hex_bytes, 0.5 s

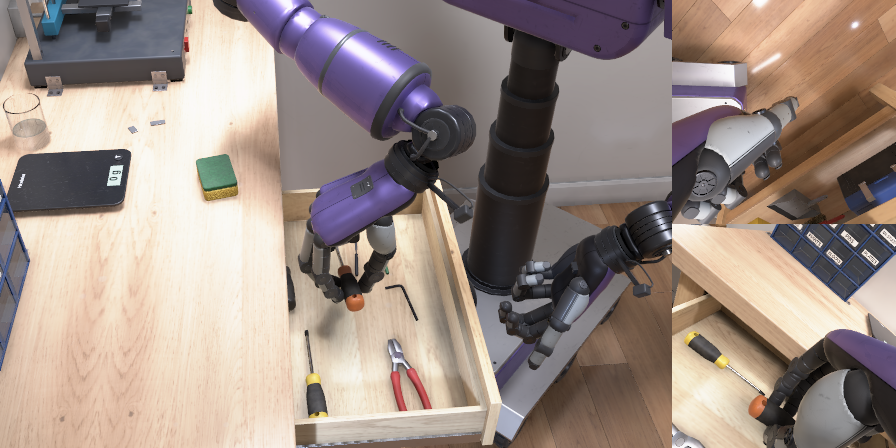R 19 1059 989, -1 100 0, -99 -1 -15, 25, tips 26 54 218, 42 105 219, 11 105 219, -18 75 98, -39 73 89. L 309 1216 1078, -99 16 2, -16 -98 -11, 0, tips 113 -168 139, 40 -118 172, 8 -122 181, -18 -76 113, -41 -65 95. Camera 1886, 0 68 73, 100 0 0

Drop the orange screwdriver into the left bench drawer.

7FA7F0B1E800800800EFA8008008008008008008008008008008008008008008007EF7EE7D87F38127FDFFF800800800800800800800800800800800800800800800
